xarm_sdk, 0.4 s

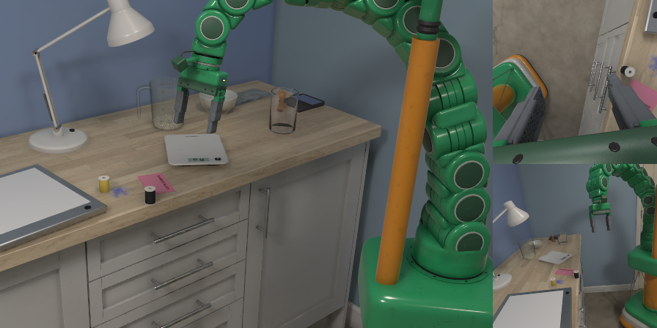R 32 605 261, -17 13 -98, 37 93 6, 74. Camera -1338 377 793, 91 7 -41, 10 -99 5
arm.set_servo_cartesian([32.1, 604.9, 260.8, 176.6, -12.1, 159.3])
arm.set_gripper_position(669)

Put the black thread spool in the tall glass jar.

arm.set_servo_cartesian([73.9, 650.0, 202.3, 176.4, -17.6, 143.2])
arm.set_gripper_position(579)
